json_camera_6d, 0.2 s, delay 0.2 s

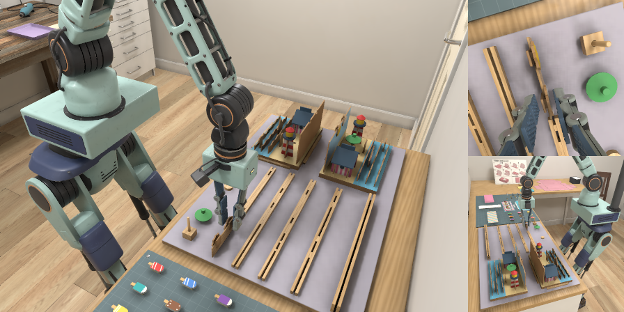R -9 138 818, -1 80 60, -88 -29 37, 23. Base. Camera 662, 1 -80 -60
{"arm": {"position": [-0.009, 0.138, 0.818], "rotation": [-0.467, 0.526, -0.711, -0.884, -0.285, 0.369], "gripper": 0.023}, "base": [0.000, 0.000, 0.000]}

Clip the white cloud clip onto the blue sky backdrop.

{"arm": {"position": [-0.009, 0.138, 0.819], "rotation": [-0.467, 0.526, -0.711, -0.884, -0.285, 0.369], "gripper": 0.000}, "base": [0.000, 0.000, 0.000]}
